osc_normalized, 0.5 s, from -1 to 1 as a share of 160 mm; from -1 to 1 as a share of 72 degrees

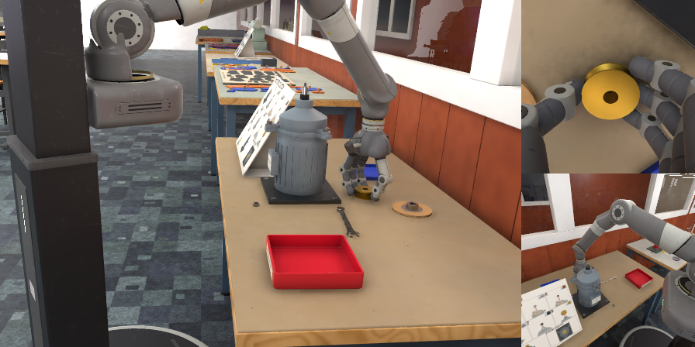R 702 -123 24, 0 0 -100, -3 100 0, 49, tips 0 -35 176, 30 29 177, 0 37 179, -30 28 178. Base. Camera -317 -1035 488, 55 77 -31, 82 -57 4

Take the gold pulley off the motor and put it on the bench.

[-0.003, 0.001, -0.005, 0.000, 0.000, 0.000, 0.17, 0.000, -0.083, 0.005, 0.000, 0.065, 0.001, 0.000, 0.102, 0.004, 0.000, 0.069, 0.000, 0.000, 0.000, 0.000]
